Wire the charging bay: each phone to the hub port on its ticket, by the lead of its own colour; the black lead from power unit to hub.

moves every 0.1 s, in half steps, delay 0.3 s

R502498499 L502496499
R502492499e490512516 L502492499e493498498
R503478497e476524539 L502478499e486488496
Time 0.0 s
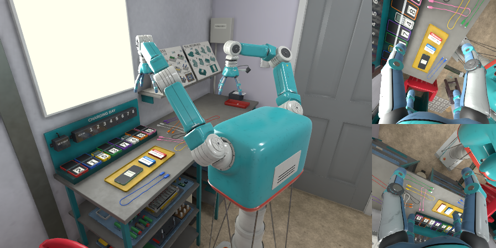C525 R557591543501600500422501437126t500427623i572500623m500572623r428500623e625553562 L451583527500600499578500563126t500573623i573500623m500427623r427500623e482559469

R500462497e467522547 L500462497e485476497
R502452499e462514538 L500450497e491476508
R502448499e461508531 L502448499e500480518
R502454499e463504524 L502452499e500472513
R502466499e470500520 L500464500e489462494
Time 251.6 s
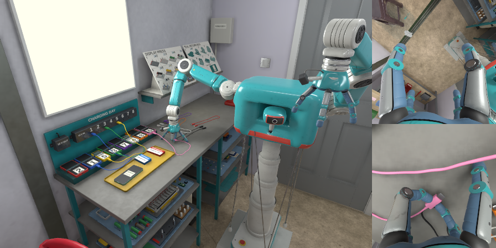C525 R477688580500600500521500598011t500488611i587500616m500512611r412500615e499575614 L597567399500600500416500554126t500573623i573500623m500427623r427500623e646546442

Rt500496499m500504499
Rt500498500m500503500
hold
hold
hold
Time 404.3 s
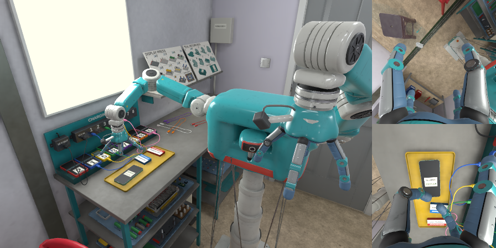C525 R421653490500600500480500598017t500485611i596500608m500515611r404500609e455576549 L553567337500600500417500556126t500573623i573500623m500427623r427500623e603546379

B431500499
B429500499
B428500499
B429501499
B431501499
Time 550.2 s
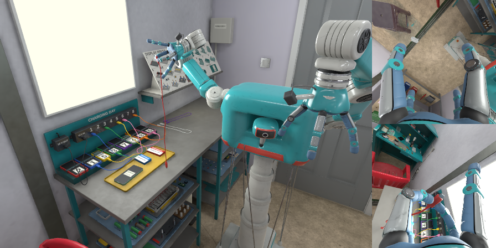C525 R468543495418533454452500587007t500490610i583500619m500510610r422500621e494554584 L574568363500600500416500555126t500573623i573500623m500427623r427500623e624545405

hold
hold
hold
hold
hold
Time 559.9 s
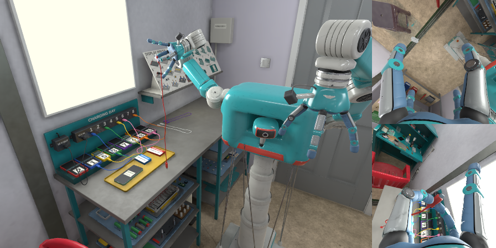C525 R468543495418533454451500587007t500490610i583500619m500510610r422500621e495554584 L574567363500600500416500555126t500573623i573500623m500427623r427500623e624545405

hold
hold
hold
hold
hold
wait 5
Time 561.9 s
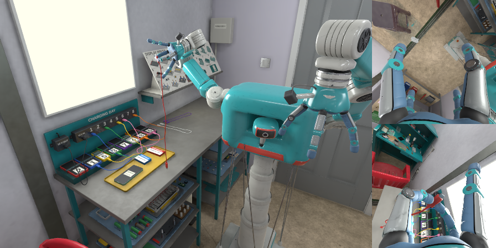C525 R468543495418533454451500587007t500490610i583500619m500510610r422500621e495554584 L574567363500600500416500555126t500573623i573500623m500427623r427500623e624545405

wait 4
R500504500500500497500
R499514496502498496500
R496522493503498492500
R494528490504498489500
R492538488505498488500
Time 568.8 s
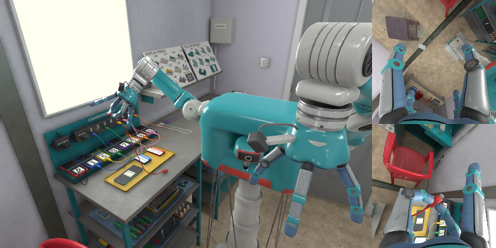C525 R431584438441570460445501584007t500490610i583500619m500510610r422500621e454559530 L545567318500600500416500554126t500573623i573500623m500427623r427500623e595545360

R495512507502504496500
R489530512503508492500
R479552518505514485500e501502504
R471570525507518478500e512490508
R468582530508522475500e505496503
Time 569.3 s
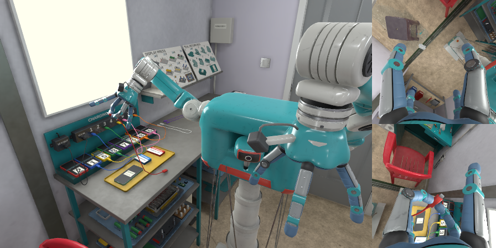C525 R431585439441571461446501584007t500490610i583500619m500510610r422500621e453560530 L545567318500600500416500554126t500573623i573500623m500427623r427500623e595545360

R462592533508526472500
R455598531508530469500
R453600525508530469500
R453598522505532469500
R452596520504534470500
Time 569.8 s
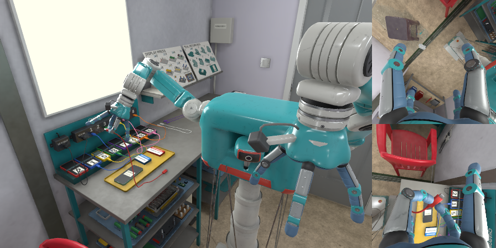C525 R423605446451584476463505593007t500490610i583500619m500510610r422500621e453561531 L545567318500600500416500554126t500573623i573500623m500427623r427500623e595545360

R450598519502534472500
R450598519500536476500
R450590519501536483500
R450586519504536489500
R449582517505536493500
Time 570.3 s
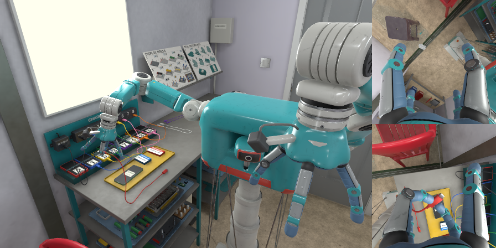C525 R410634452473596492495507600007t500490610i583500619m500510610r422500621e442578526 L545567318500600500416500554126t500573623i573500623m500427623r427500623e595545360

R448578519506538498500
R450566519507536502500
R454556521505532503500
R462542520505526506500
R466530519505522506500
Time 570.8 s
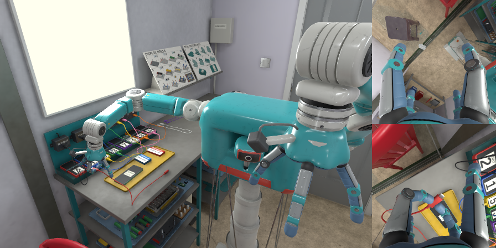C525 R396658457483599503531502595007t500490610i583500619m500511610r422500621e436597520 L545567318500600500416500554126t500573623i573500623m500427623r427500623e595545360

R475518514504516505500
R484510509501510504500
R494502505
hold
hold
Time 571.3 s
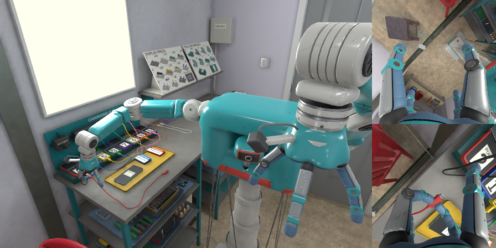C525 R385670462481598512552499585007t500490610i583500619m500510610r422500621e434606515 L545567318500600500416500554126t500573623i573500623m500427623r427500623e595545360

hold
hold
R500498503
hold
hold
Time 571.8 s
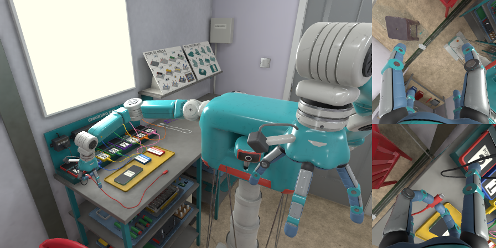C525 R384670462480597512554500584007t500490610i583500619m500510610r422500621e434606515 L545567318500600500416500554126t500573623i573500623m500427623r427500623e595545360

hold
hold
hold
hold
hold
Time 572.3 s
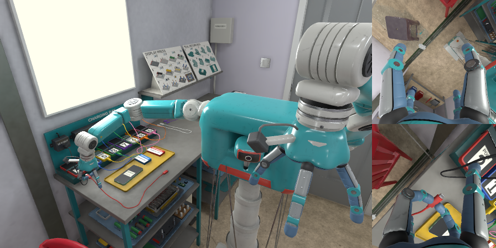C525 R384671463480597512554500584007t500490610i583500619m500510610r422500621e434606515 L545567318500600500416500554126t500573623i573500623m500427623r427500623e595545360

hold
hold
R501496502500502500500
hold
R500498500500500500500i504500497m500482486r496500497
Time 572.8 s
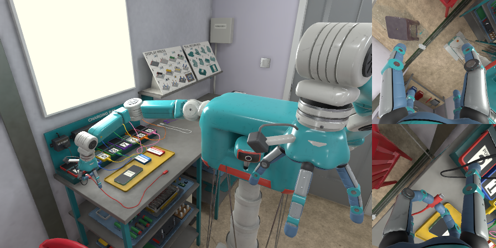C525 R384671463480597512554500584007t500490610i583500619m500510610r422500621e434606515 L545567318500600500416500554126t500573623i573500623m500427623r427500623e595545360

Rr493500495
Rr490500494
Ri504500497r489500493
Rr490500493
Rr493500494
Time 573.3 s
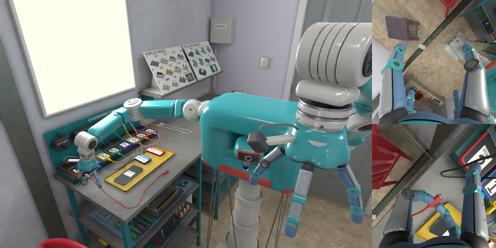C525 R384671462480597513554500584007t500490610i583500618m500510611r419500619e434606515 L545567318500600500416500554126t500573623i573500623m500427623r427500623e595545360

Rr494500495
Rr494500495
hold
hold
hold
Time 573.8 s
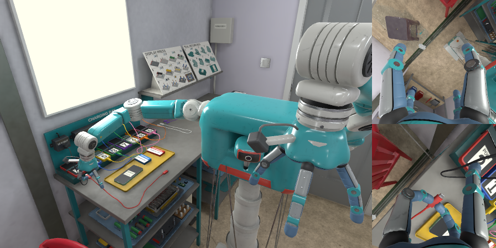C525 R384671462480597513554500584007t500490610i583500618m500510611r406500610e434606515 L545567318500600500416500554126t500573623i573500623m500427623r427500623e595545360

hold
R500496500
hold
hold
hold
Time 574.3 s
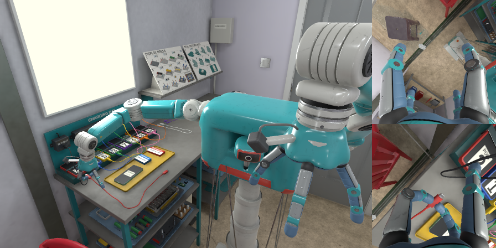C525 R384671462480597513554500584007t500490610i583500618m500510611r402500606e434606515 L545567318500600500416500554126t500573623i573500623m500427623r427500623e595545360

hold
R497504508
R490510519502500499500
R482518528503502497500
R477522535506502498500
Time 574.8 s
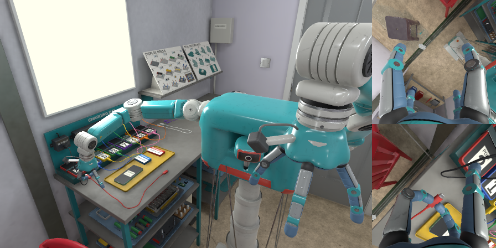C525 R384670462480597513554500584007t500490610i583500618m500510611r402500606e434606515 L545567318500600500416500554126t500573623i573500623m500427623r427500623e595545360

R476524536506502498500
R477522535503502497500
R477520535503502497500
R478516532504502499500
R481508521
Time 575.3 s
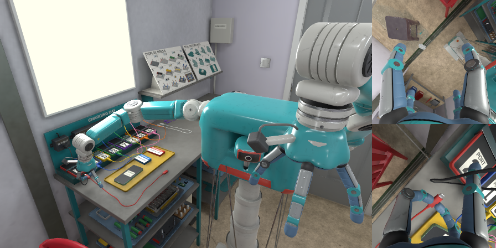C525 R379676470483597516555496583007t500490610i584500618m500510611r402500606e434609514 L545567318500600500416500554126t500573623i573500623m500427623r427500623e595545360

R486502512
hold
Ri504500497r498500498
hold
Ri504500497
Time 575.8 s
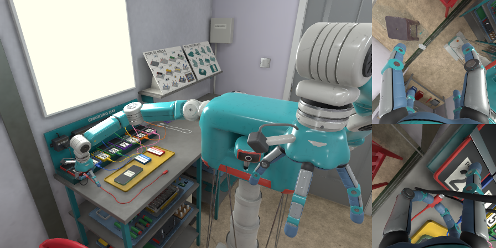C525 R373680476484597519556493582007t500490610i584500618m500510611r402500606e434611513 L545567318500600500416500554126t500573623i573500623m500427623r427500623e595545360

Ri504500497
R500496503499500498500r499500499
Ri504500497
hold
hold
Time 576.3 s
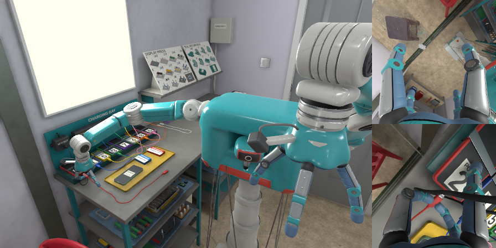C525 R373680477484597519556493582007t500490610i585500617m500510611r400500605e434611513 L545567318500600500416500554126t500573623i573500623m500427623r427500623e595545360

hold
R497500505
R492500509498500501500
R489500509
R489500509
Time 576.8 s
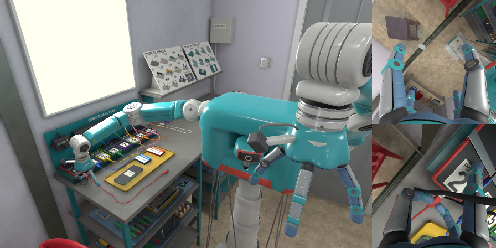C525 R373680477485597519556493582007t500490610i586500617m500510611r399500604e434611513 L545567318500600500416500554126t500573623i573500623m500427623r427500623e595545360

R489498509501500502500
R488496510
R488494510501500504500
R489492509504500507500i504500497
hold
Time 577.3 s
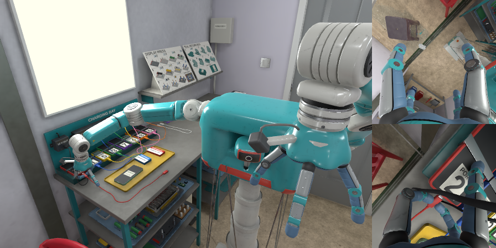C525 R371680478484597518556494583007t500490610i587500616m500510611r399500604e434612512 L545568318500600500416500554126t500573623i573500623m500427623r427500623e595545360

hold
Ri504500497
Ri504500497
Ri504500497
R497496505499500498500
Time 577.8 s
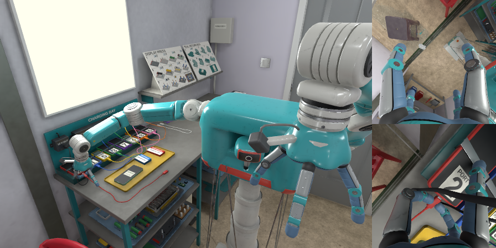C525 R370680478481596520556494583007t500490610i588500615m500511611r399500604e434611513 L545568318500600500416500554126t500573623i573500623m500427623r427500623e595545360

R498498504497500497500
R498500504497500497500
R497500505
R494498508501500502500
R492496509504500505500
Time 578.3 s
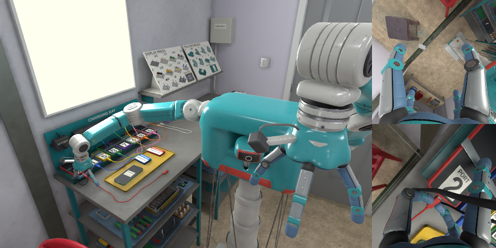C525 R370680478482597519556494583007t500490610i593500612m500511611r399500604e434611513 L545567318500600500416500554126t500573623i573500623m500427623r427500623e595545360

R492494509504500505500
hold
hold
R497496505500502500500
R500496503499502498500
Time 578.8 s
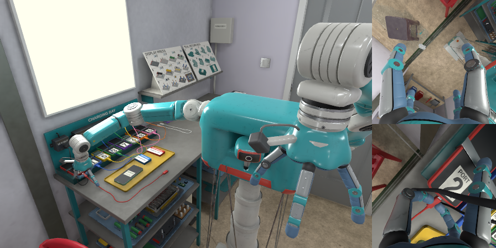C525 R370680478482596520556494583007t500490610i593500612m500511611r399500604e434611513 L545568318500600500416500554126t500573623i573500623m500427623r427500623e595545360

R503498500497500497500
R507498499497500497500
R506498498497500497500
hold
hold
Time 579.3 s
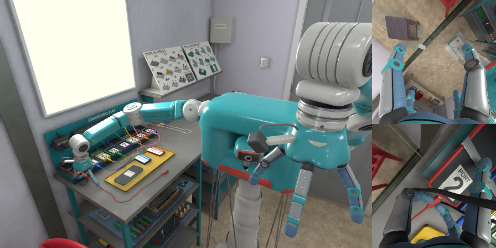C525 R370680478483597519556494583007t500490610i593500612m500511611r399500604e434611513 L545567318500600500416500554126t500573623i573500623m500427623r427500623e595545360

hold
R501498502
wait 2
R503498500503502497500
R504498499506502498500
R502498499504502499500
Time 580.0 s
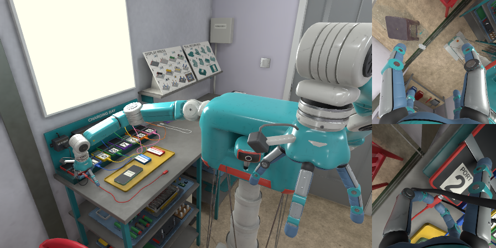C525 R371680478484597518556494583007t500490611i593500612m500510611r399500604e434611513 L545567318500600500416500554126t500573623i573500623m500427623r427500623e595545360

R497496503503502500500
R494494505503500503500
R495492504504498505500
R497492505504500505500
hold
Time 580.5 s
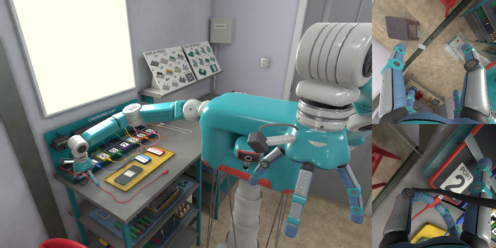C525 R371680478485597522557491581007t500490611i593500612m500510611r399500604e434612511 L545567318500600500416500554126t500573623i573500623m500427623r427500623e595545360

R498494504
hold
Rt500504497i503500497m500490493r505500505
Rt500514488i501500499m500479481r506500506
Rt500522477i498500501m500470464r506500506
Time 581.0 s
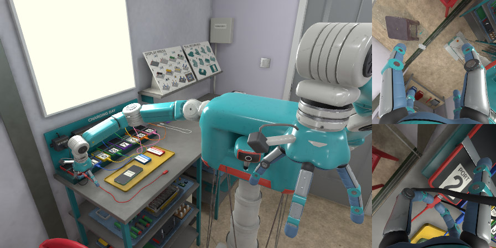C525 R371680478483596523557490581007t500490611i593500612m500510611r399500604e434612511 L545567318500600500416500554126t500573623i573500623m500427623r427500623e595545360

Rt500524473i496500503m500468457r506500506
Ri496500503r507500505
Rt500524473i497500502r506500505
Rt500524472m500468456r505500504
R497494505i499500500m500467455r506500504
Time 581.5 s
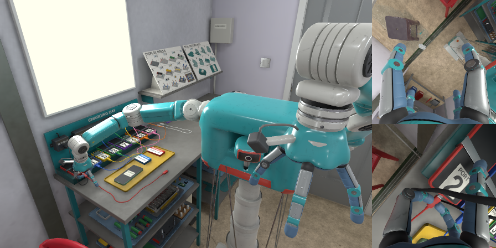C525 R371680478483596523557490581007t500490611i588500615m500510611r407500611e434611511 L545568318500600500416500554126t500573623i573500623m500427623r427500623e595545360

R494492505
R492490507500500503500
R491488508501500504500t500525471m500467454r504500503
R488488510r505500503
R485488513502500506500m500467453r504500502
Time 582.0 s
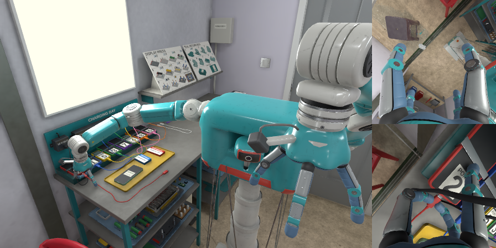C525 R371680478483596523557490581006t500491612i581500620m500510612r416500618e434612511 L545568318500600500416500554126t500573623i573500623m500427623r427500623e595545360

R483488514m500466452r500500499
R480488517502500506500r501500500
R480488517504500505500r503500501
R480488517r505500502
hold
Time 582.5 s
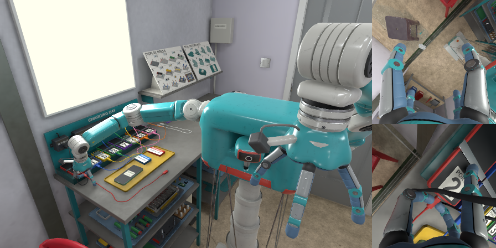C525 R370680479481595524557491582006t500492612i581500620m500511613r420500620e434611511 L545568318500600500416500554126t500573623i573500623m500427623r427500623e595545360

R483490517
hold
hold
R488492513t500522474i505500497m500467457r499500500
R491494511t500511487m500478478r491500495
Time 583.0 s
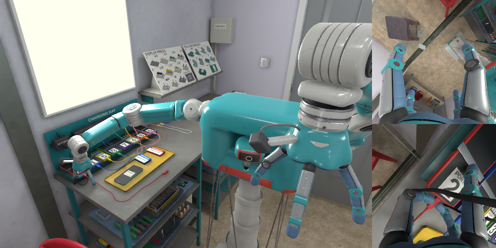C525 R369679479481595525556490582006t500492612i581500620m500511613r424500621e434612510 L545568318500600500416500554126t500573623i573500623m500427623r427500623e595545360

R495496507501500502500t500496497i510500493m500499494r487500493
R498496504500500500500t500489500i513500490m500508498r485500490
R500496500t500489501m500510499r487500491
R506494495m500510501
R513486494497500500500t500497500m500504501r495500496
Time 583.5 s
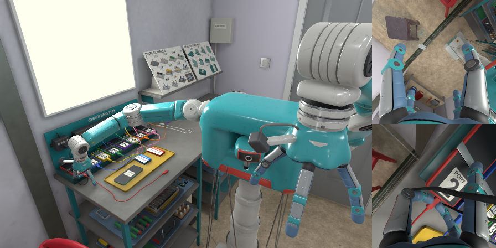C525 R369679479480595525557490582008t500489610i587500616m500511611r415500617e434611511 L545567318500600500416500554126t500573623i573500623m500427623r427500623e595545360

R520480493494500500500
R534476484489498499500t500501500
R549476477486498499500m500499500
R563474469483500496500
R573472466485502492500
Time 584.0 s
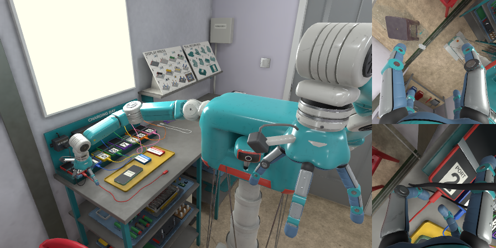C525 R372677477481596522556493582027t500480611i596500609m500520611r404500609e434609513 L545567318500600500416500554126t500573623i573500623m500427623r427500623e595545360

R579472466487512490500
R583474468491524489500
R586478474492542491500
R587482481493560492500
R586482487493570495500
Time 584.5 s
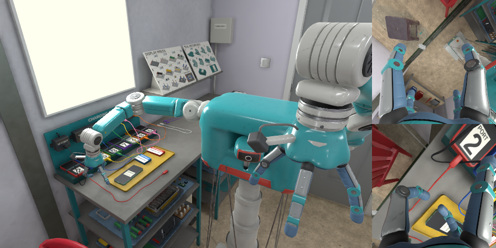C525 R392670468486599510561500579025t500481611i596500609m500519611r404500608e436601522 L545567318500600500416500554126t500573623i573500623m500427623r427500623e595545360

R587482488495576497500
R589480490493580498500
R587478491493580498500
R586478489493578498500
R586480489494578500500
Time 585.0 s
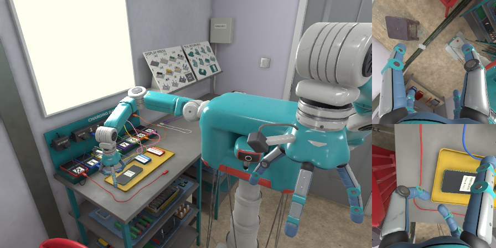C525 R416666463497600508595501530025t500481611i596500609m500519611r404500608e438594525 L545567318500600500416500554126t500573623i573500623m500427623r427500623e595545360

R583488489493576501500
R577496492493570501500
R560502493496554501500
R540506495498538501500
R520504499500520500500
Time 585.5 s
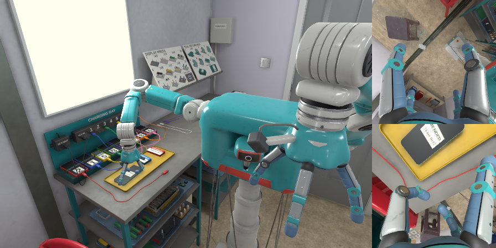C525 R440662460500600502591501459025t500481611i596500609m500519611r404500608e440586528 L545567318500600500416500554126t500573623i573500623m500427623r427500623e595545360

R506500500499506498500
R501498502
hold
B499500500
B492500499
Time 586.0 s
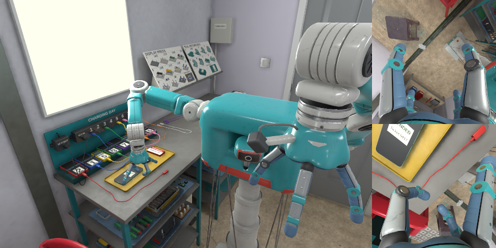C525 R447663459500600500579500439025t500481611i596500609m500519611r404500608e440587527 L545567318500600500416500554126t500573623i573500623m500427623r427500623e595545360

B478500499
B465500498
B454500499
B447500498
B445500497
